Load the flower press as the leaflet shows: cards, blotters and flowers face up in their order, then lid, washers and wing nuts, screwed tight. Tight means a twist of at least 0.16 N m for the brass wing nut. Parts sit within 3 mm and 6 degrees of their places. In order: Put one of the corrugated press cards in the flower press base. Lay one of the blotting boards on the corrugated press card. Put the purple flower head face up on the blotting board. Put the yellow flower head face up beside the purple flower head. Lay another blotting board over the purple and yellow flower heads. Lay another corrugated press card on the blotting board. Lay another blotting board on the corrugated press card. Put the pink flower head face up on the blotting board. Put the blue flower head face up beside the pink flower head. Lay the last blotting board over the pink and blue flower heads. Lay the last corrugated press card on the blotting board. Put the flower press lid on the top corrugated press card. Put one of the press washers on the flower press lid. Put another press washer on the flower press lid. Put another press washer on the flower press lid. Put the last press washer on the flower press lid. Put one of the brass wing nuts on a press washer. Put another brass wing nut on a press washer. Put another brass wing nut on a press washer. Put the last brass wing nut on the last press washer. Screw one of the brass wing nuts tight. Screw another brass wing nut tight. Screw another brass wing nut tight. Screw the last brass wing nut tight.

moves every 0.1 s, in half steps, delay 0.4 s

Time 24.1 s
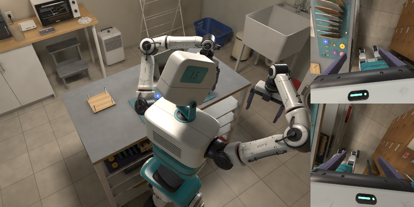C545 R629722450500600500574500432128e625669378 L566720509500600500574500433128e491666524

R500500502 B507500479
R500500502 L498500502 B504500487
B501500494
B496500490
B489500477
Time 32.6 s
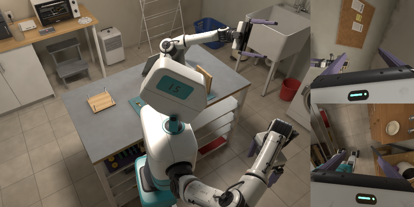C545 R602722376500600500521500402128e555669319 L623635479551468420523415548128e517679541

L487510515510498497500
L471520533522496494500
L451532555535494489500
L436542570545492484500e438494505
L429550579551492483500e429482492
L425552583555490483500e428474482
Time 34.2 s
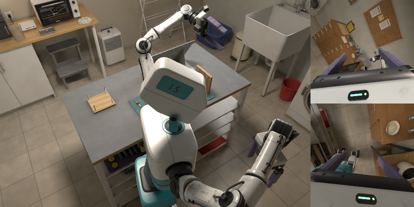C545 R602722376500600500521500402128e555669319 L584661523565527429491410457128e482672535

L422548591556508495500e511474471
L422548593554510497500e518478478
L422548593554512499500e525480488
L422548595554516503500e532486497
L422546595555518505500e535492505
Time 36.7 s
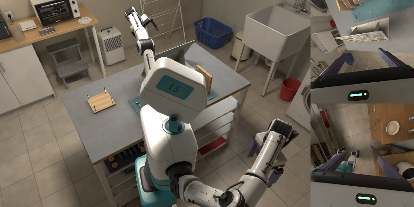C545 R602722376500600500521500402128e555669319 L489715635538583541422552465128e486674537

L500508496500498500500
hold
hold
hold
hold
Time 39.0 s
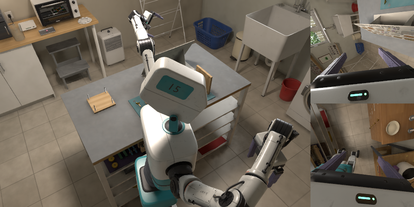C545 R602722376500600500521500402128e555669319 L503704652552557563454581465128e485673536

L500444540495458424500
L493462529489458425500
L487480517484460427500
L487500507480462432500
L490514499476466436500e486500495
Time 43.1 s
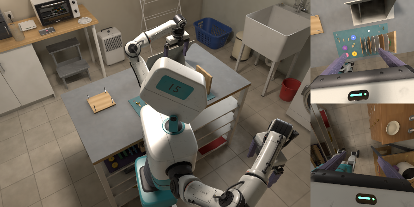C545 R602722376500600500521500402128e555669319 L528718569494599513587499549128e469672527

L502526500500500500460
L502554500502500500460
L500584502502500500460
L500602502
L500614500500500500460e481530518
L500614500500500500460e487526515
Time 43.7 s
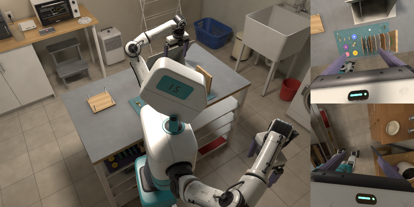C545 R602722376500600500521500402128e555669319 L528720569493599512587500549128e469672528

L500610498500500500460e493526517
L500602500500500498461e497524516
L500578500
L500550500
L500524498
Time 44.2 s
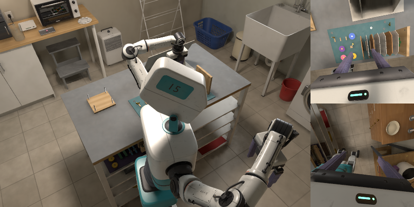C545 R602722376500600500521500402128e555669319 L528747569493599513587500549063e464680532

hold
L500500500
hold
hold
hold
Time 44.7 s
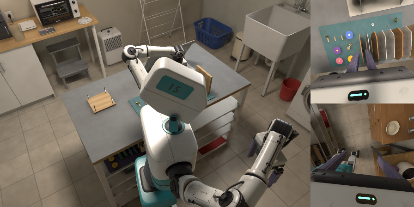C545 R602722376500600500521500402128e555669319 L528766569493599513587499549024e463684535

hold
L500520498498500502500
L500540496
L498546498
L496540502500498500500
L498526502
L500514502500500500476
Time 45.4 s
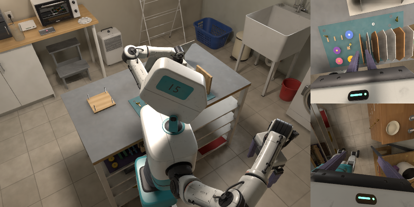C545 R602722376500600500521500402128e555669319 L528769569493599512587500549024e464685536

L500506500
hold
hold
hold
hold
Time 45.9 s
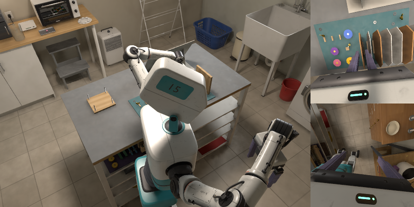C545 R602722376500600500521500402128e555669319 L528776569492599512587501550024e465687538

L498494500
L498470500
L494446501
L468436503495500510500
L436442506490500521500
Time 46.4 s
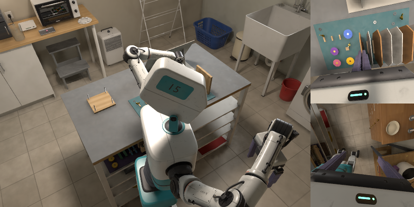C545 R602722376500600500521500402128e555669319 L528776569493599512587501550003e465687538

L400468509485500531500
L374492511479500540500
L363504512478502544500
L361508514478502544500
L361510514480500544500
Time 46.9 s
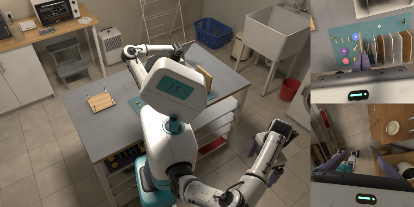C545 R602722376500600500521500402128e555669319 L518763570483598507586511550003e463683534

L363510514480500544500
L365512514480500542500
L367516514479500538500
L367518516483500534500
L369520518485502531500
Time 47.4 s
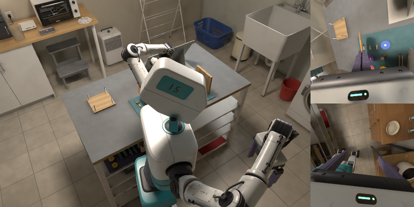C545 R602722376500600500521500402128e555669319 L481764573447584488574553542003e465681533

L371524515485502529500
L371526515484500527500
L371526517484500527500
L373528517484500527500
L379532517486502525500
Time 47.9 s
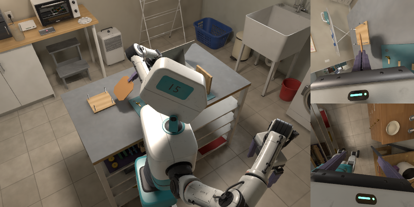C545 R602722376500600500521500402128e555669319 L446769577424560474552580530003e469684539

L393534517488502523500
L431538512491502515500
L472540506
L494526503
hold
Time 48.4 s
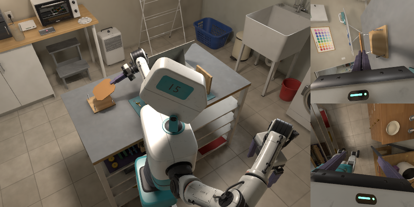C545 R602722376500600500521500402128e555669319 L412776580413535465531593518003e474698549

L498502500
hold
hold
hold
hold
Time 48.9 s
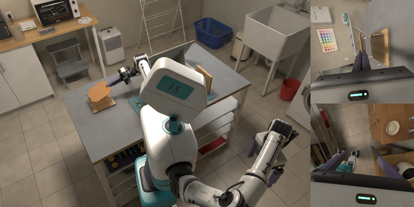C545 R602722376500600500521500402128e555669319 L406782581412530464527595515003e476709553

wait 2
L498518496
L493534493
L491542491500498502500
L491542491
L493538493
L493534495
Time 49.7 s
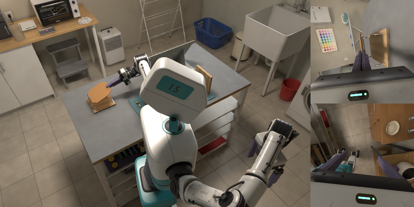C545 R602722376500600500521500402128e555669319 L405785581412531464527595515003e477710553

L494528497
L496524498500500500540
L496516498500500498540
L498506500500500498540
L498500500500502500540
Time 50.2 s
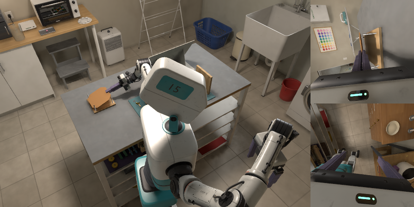C545 R602722376500600500521500402128e555669319 L403795579412530463526595516003e479719556

L500500500500502500540
L500500500500500500527
hold
hold
hold
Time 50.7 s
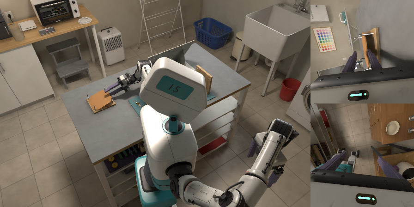C545 R602722376500600500521500402128e555669319 L403798578412530464526595515053e481722556

hold
L513500507
L523500514
L530500517
L527494516
L519472512502500498500
L513446507504500496497e473442486
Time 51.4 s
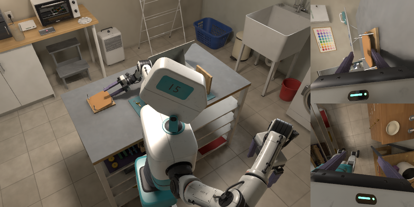C545 R602722376500600500521500402128e555669319 L404798579412530463526595516070e481722556

L518420500505500492500e456414474
L532408497507502487500e457398464
L566428492511502483500
L599458489514500477460
L617478488516500473460
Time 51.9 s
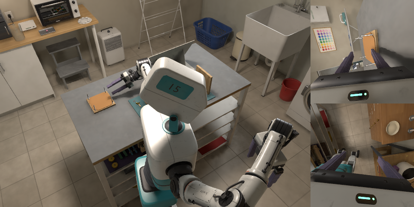C545 R602722376500600500521500402128e555669319 L410792583412532464528595517070e478716555

L621484487518500472478
L623488485516500473500e479470472
L625490487516500473500
L625490487515498471500
L625488487515498471500
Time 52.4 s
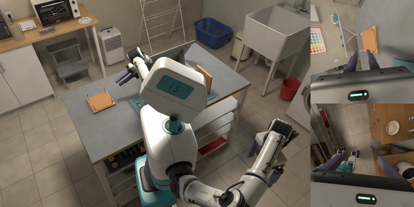C545 R602722376500600500521500402128e555669319 L430776581420552471545585526027e470693544

L627488487515500471500
L627488487513500471500
L629488487513500469500
L629488487513498469500
L629488487513498469500e501516512
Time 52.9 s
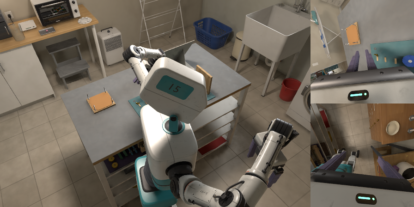C545 R602722376500600500521500402128e555669319 L464772578436575483565565538024e465686538

L631488486515500469500
L631486488515500469500
L629486487513500469500
L625486487511500469500
L616490490511500469500
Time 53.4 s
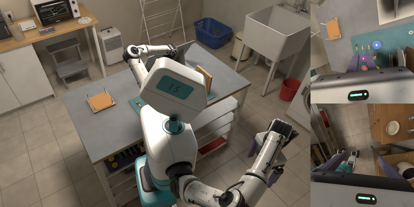C545 R602722376500600500521500402128e555669319 L498767575458591495580539546024e465687538

L580504493510500475500
L542516496506500481500
L516514499
L504508500
L502502500500500498500
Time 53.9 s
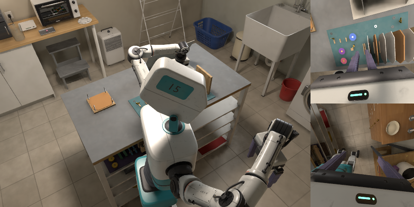C545 R602722376500600500521500402128e555669319 L531763572484598509587509549024e470691544

hold
L500500500
hold
hold
L498522502500498500500
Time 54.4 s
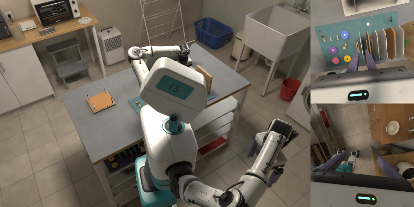C545 R602722376500600500521500402128e555669319 L537765572493599512587501549024e469692544

L496542504
L497548506500498500500
L497540506
L496526504
L498514502500500500476
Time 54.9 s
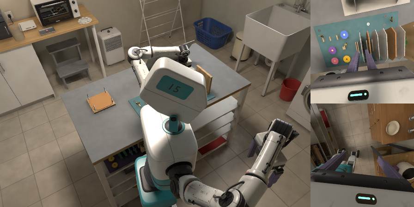C545 R602722376500600500521500402128e555669319 L536768572493599512587500550024e469693544

hold
L500502500
hold
hold
hold
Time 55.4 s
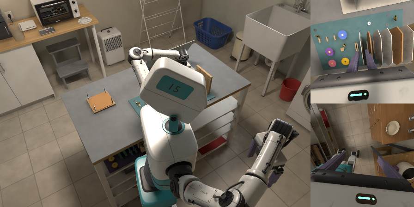C545 R602722376500600500521500402128e555669319 L536776573493599512587501550024e470694545

L500496500
L500472500
L494446501
L472436500497500508500
L444440501491500517500
L408464504486500527500
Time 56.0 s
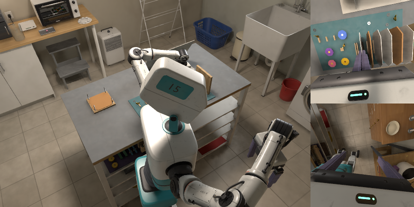C545 R602722376500600500521500402128e555669319 L536776573493599512587500550001e470694545

L380492505483500536500
L368506506479500538500
L366508506479500540500
L368508506479500540500
L368510506479500540500e513480493
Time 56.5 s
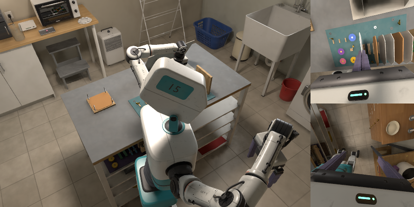C545 R602722376500600500521500402128e555669319 L524762574482598506586513550001e467690541

L368512506481500538500e522474494
L370512507481500536500e520486500
L370514507483500534500
L372516507483500532500
L374518509484500527500
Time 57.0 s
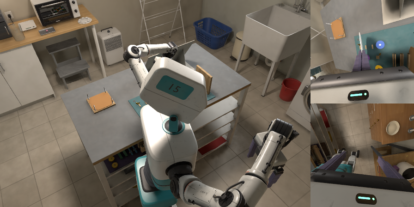C545 R602722376500600500521500402128e555669319 L488764575449585488574551543001e467685538

L374522509486500525500
L374524509486500525500
L376524509486500525500
L378526511486500525500
L378528511486500525500
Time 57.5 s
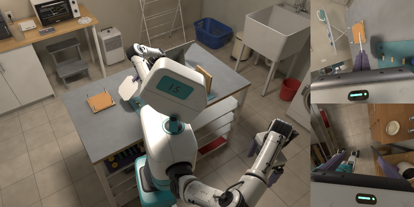C545 R602722376500600500521500402128e555669319 L453768577427564474555577533001e470685539

L384530510486500523500
L398532509488500519500
L436536508493502513500
L474538504
L494526503500504502500
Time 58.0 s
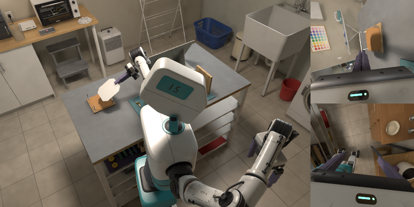C545 R602722376500600500521500402128e555669319 L420775578416541465536591522001e473695547

hold
hold
hold
hold
hold
